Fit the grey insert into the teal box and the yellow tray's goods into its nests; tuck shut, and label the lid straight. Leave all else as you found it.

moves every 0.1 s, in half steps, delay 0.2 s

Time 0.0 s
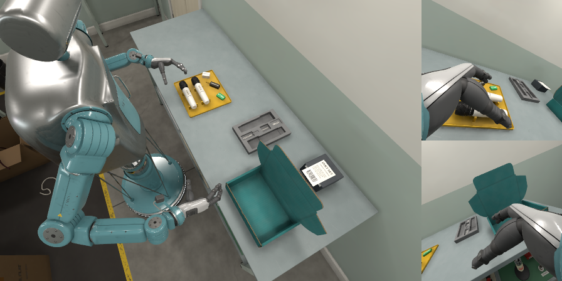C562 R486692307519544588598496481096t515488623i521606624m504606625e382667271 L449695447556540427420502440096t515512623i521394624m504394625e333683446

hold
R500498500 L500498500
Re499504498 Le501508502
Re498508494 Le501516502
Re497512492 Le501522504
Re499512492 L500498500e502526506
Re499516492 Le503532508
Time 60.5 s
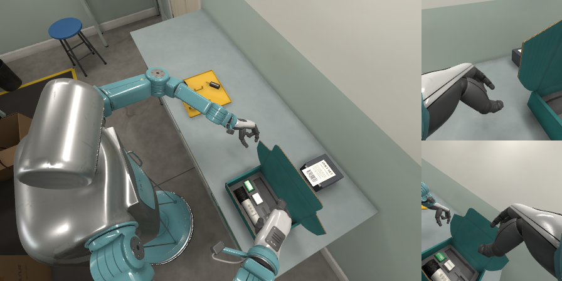C562 R533647275513588547568458560034t515513624i515581625m506544574e482660189 L537709360528584453414500448021t515478624i515428626m506456574e439662407

B514510528
B521516543
B527521554
B531524563
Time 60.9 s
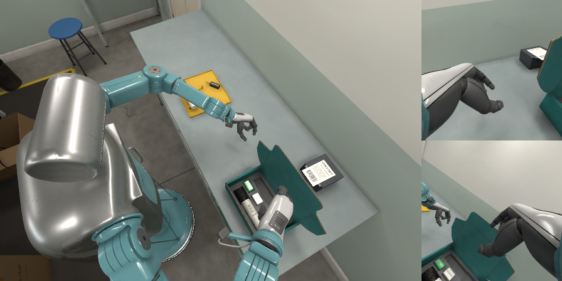C562 R536647287511587547564458564034t515513624i515581625m506544574e488660196 L536709372531584455418500443021t515478624i515428626m506456574e437662412

B533527569
B535528572
L498500501 B535528572
B533526568
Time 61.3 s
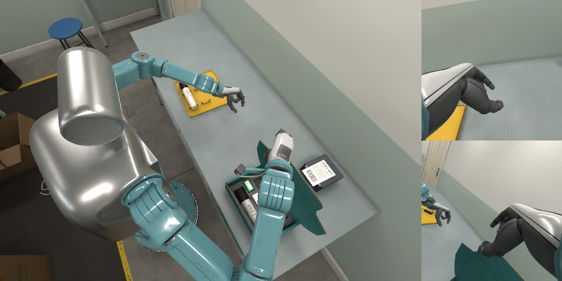C562 R542647331501588548551458575034t515513624i515581625m506544574e511660229 L525709414539584462430500428021t515478624i515428626m506456574e421662432

B529523562
B525520552
B520515540
B513510527
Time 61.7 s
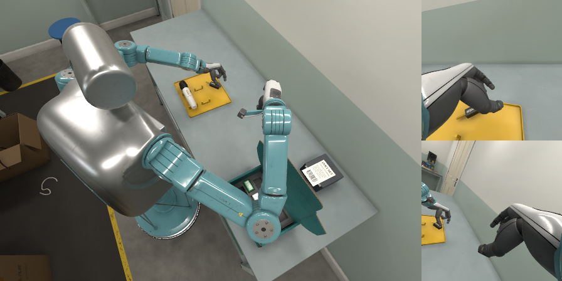C562 R539647376491588547534458584034t515513624i515581625m506544574e530660271 L505709454546584470446500416021t515478624i515428626m506456574e399662451

B506504513
hold
hold
hold
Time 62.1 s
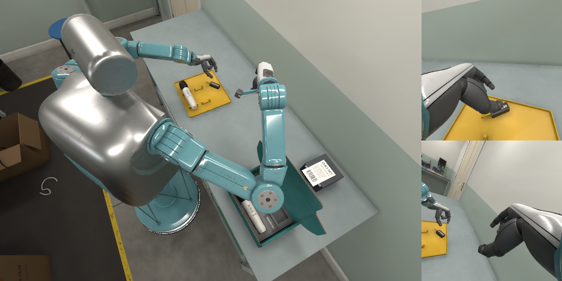C562 R535647391488588547528458586034t515513624i515581625m506544574e535660291 L496709466548584474452500412021t515478624i515428626m506456574e388662458

hold
hold
hold
L500512500t500502500i500498500
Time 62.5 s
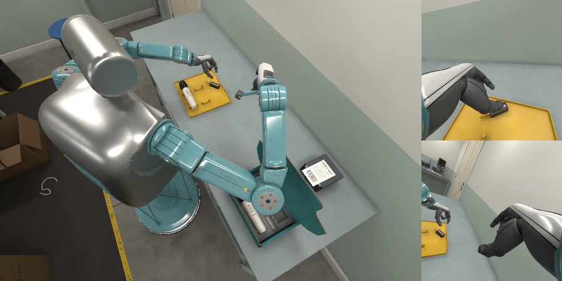C562 R536647390488588547529458586034t515513624i515581625m506544574e535660290 L497709465548584474452500412021t515478624i515428626m506456574e389662457

L498526501t500503500i500497500
L498536501
L498536501
L498528501
L500518500
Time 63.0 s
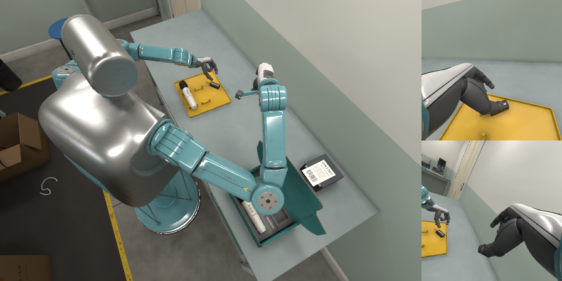C562 R536647390488588547529458586034t515513624i515581625m506544574e535660290 L497713466548584474452500412024t515481624i515426626m506456574e389664456

hold
L500502500
hold
hold
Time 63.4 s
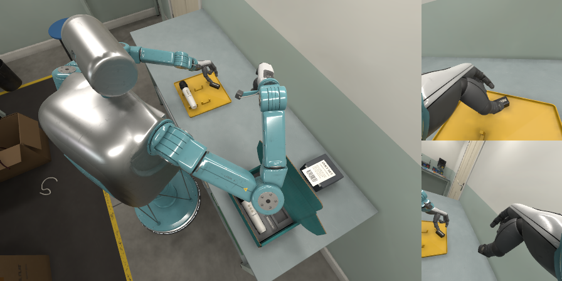C562 R536647390488588547529458586034t515513624i515581625m506544574e535660290 L497718466548584474452500413025t515481624i515426626m506456574e389667455

hold
hold
R501500497
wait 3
L500506500
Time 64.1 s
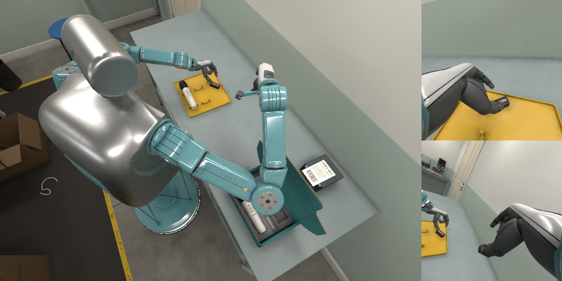C562 R536647390488588547529458586034t515513624i515581625m506544574e535661290 L496718466548584474452500412025t515481624i515426626m506456574e389667456

L500512500
L501520497
L501524497501500502500
L501530497
L502532499
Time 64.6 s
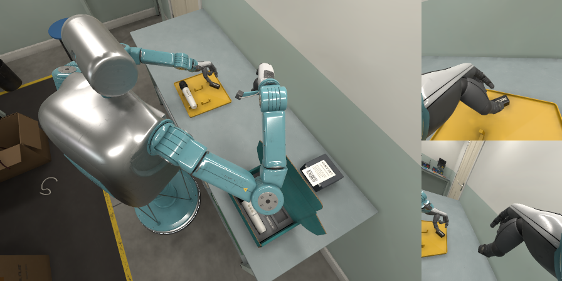C562 R536647390488588547529458586034t515513624i515581625m506544574e535661290 L496720466548584474452500412025t515481624i515426626m506456574e389668455

L500532500e506510494
L500524500
L500516500500498500500
L500512500
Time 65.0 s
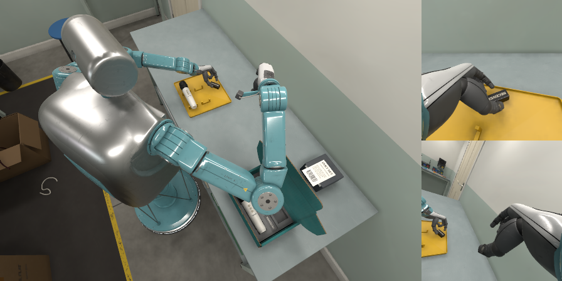C562 R536647390488588547529458586034t515513624i515581625m506544574e535661290 L497726465547584474452500412025t515481624i515426626m506456574e390671453

hold
hold
hold
Lt500494500i500506500
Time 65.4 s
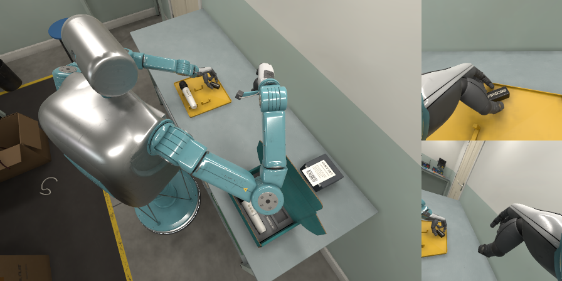C562 R536647390488588547529458586034t515513624i515581625m506544574e535661290 L497729465547584474452500412025t515481624i515426626m506456574e391672453

Lt500489500i500511500
Lt500491499i500508499m500500499
Lt499500500i500502500m500500501
Lt500498500i500503500m500500501
hold
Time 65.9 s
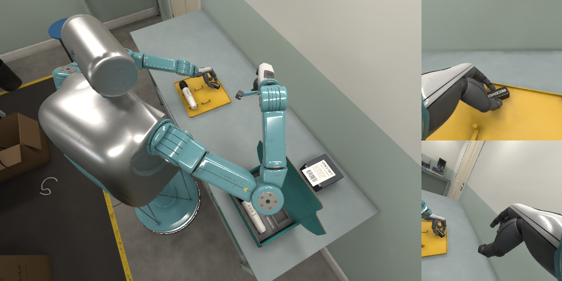C562 R536647390488588547529458586034t515513624i515581625m506544574e535661290 L497729465547584474452500412012t515473624i516434625m506456574e391672453

Lt500496500
Lt501490498i501511497m500500498
Lt502481494i503520493m500500497
Lm500500497
Lt501484495i502517494m500500497
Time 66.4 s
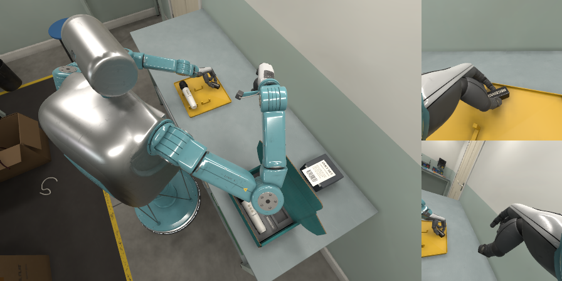C562 R536647390488588547529458586034t515513624i515581625m506544574e535661290 L497729465547584474452500412009t515471624i515437625m506456573e391672453

Lt501487496i502514495m500500497
R496502499500498500500 L500498500t501489497i502512496m500500497
R490506495499492498500 L500490500t501490497i502511497m500500497
R478510491499486496500 L500478500t501490498i502510498m500500497
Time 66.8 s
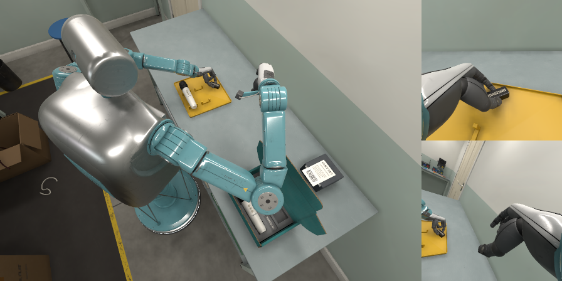C562 R536647390488588547529458586034t515513624i515581625m506544574e535661290 L497729465547584474452500412009t515471624i515437625m506456570e391672453

R466516486501478496500 L500464500m500500497
R454522482500470494500 L498446501t501491498i501509497m500500497
R446528478500464494500 L498428505t500493498i500507497m500500497
R443528477499462492500 L493414511500496500500t500495499i500505499m500499498e486452522
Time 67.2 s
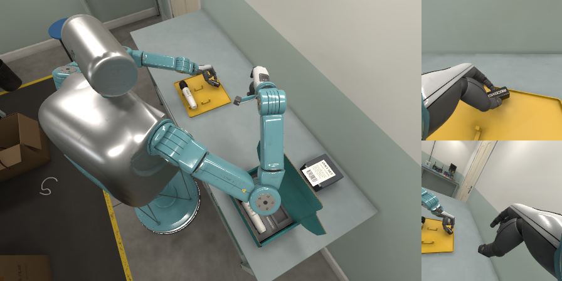C562 R530649388485588545517457589034t515513624i515581625m506544574e533665291 L497723465547584474452500412010t515471624i516437626m506456566e390670454

R442528480499460492500 L486406520500492500500m500500501e483446523
R444530484499460492500 L479408526500490500500t501492498i501508498e479450520
R445530487499462492500 L475420532500488500500t501494499i501507498m500500501e478460516
R446530491501462491500 L478440529498488501500t501495499i501505498e481468513
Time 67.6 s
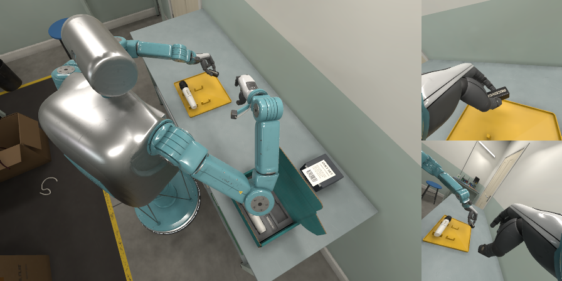C562 R518655383479589540489457590034t515513624i515581625m506544574e530672292 L495705468549584476456500410010t515471624i515436626m506456564e387661458

R447530493503462490500 L483460523498492501500t500496499m500500501
R447532495503462490500 L489476517500496500500t500496499i500504499m500500502
R446532497503462490500 Lt500493499i500507499
R447532499503462490500 Lt501490498i501509498m500499500
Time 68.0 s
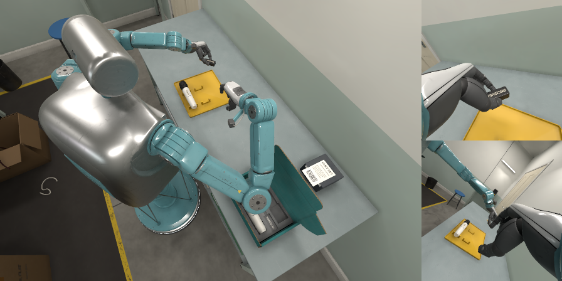C562 R507662381475590535462458582034t515513624i515581625m506544574e529677293 L490694474550584479462500407011t515472624i516437625m506456565e384654461

R448532501505462490500 Lm500499498
R447534506505462490500 Lt500492498i501508498
R448534508507462491500 Lt500494499i501507499m500500499
R449534511507464491500 Lt500496499i501505499m500501501
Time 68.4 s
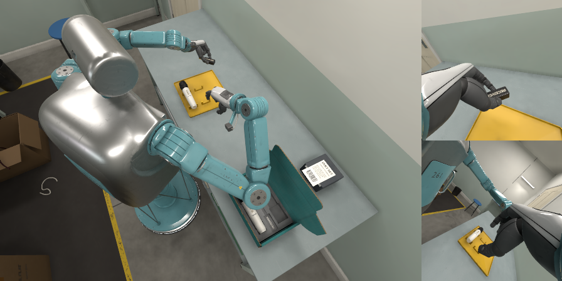C562 R495669381472591530438459567034t515513624i515581625m506544574e529679297 L490693475550584480462500407010t515471624i515437626m507455565e383654461

R448536516509464490500 Li501505499m500501503
R450538521511464488500 Lt501497499i501504499m500501504
R450538528511464490500 Li500503499m500500504
R452538533511464490500 Lt501497499m500500503
